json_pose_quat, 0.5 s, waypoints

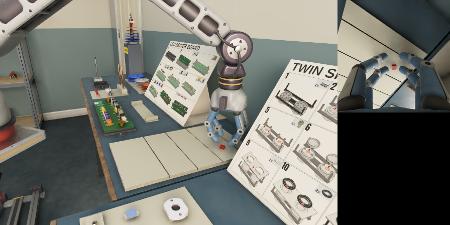R 545 -649 38, 4 -1 -100, -22 -98 1, 25, tips 18 -21 146, 18 21 146, -18 20 147, -18 -21 146. Base. Camera -45 -692 339, 87 32 -37, 35 -94 0
{"arm": {"position": [0.545, -0.649, 0.038], "rotation": [0.005, 0.994, -0.111, 0.020], "gripper": 0.025, "thumb": [0.018, -0.021, 0.146], "index": [0.018, 0.021, 0.146], "middle": [-0.018, 0.020, 0.147], "ring": [-0.018, -0.021, 0.146]}, "base": [0.000, 0.000, 0.000]}

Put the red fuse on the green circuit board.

{"arm": {"position": [0.545, -0.649, 0.026], "thumb": [0.018, -0.021, 0.147], "ring": [-0.018, -0.020, 0.147]}}
